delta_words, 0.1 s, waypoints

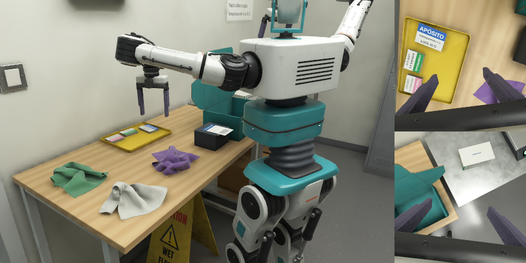R 369 136 1470, -12 94 33, 94 0 35, 128. L -193 402 1188, 0 100 0, 97 0 -24, 104. Base. Camera 536, 0 38 92, 100 1 0

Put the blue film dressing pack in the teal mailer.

R left 1 tipaway 0 L left 8 down 3 away 15 cw 5 B500500500
